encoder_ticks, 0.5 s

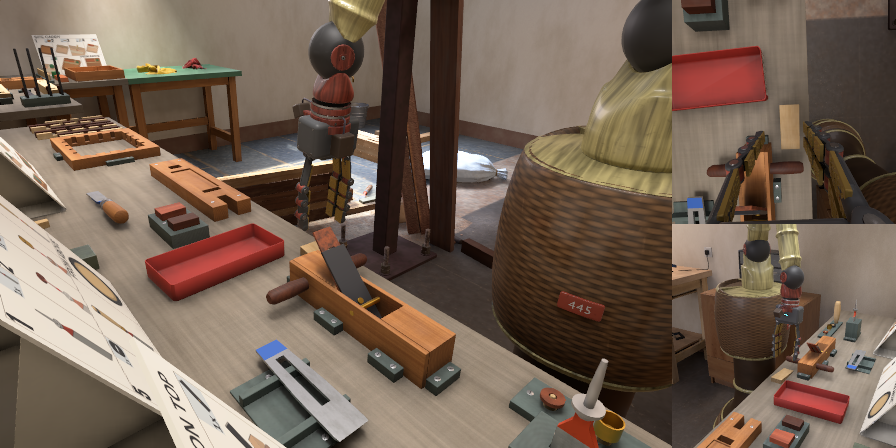R joints 54 20 28 108 -18 18 -116, 306 -423 885, -2 -14 -99, -98 19 0, 62. Torso joints 267. Camera 852 52 1209, -70 -57 -43, -63 78 2
2661,2281,2366,3281,1840,2258,729,62,267

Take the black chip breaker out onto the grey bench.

2444,2051,2540,3287,1423,2368,1315,62,267
